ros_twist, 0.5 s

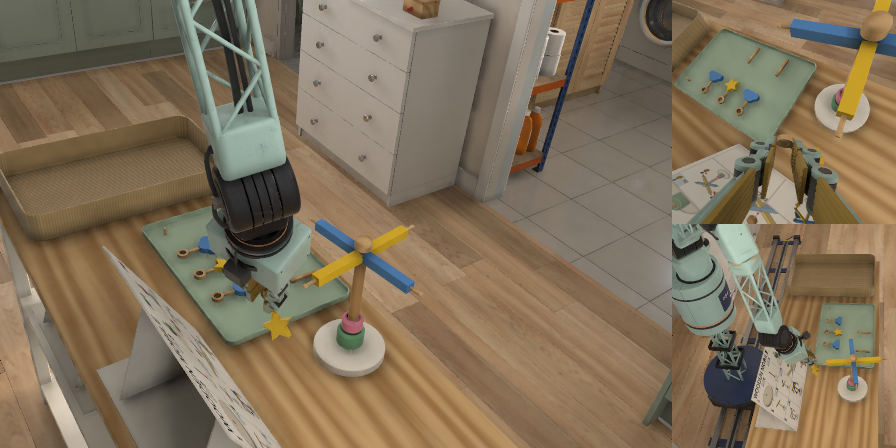R 625 -331 204, 27 37 -89, 43 -87 -23, 22. Camera 195 -1042 946, 51 64 -58, 82 -57 9

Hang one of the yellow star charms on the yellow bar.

twist: {linear: {x: -0.006, y: -0.058, z: 0.048}, angular: {x: 0.79, y: -0.16, z: -0.64}}
gripper: {position: 0.015}
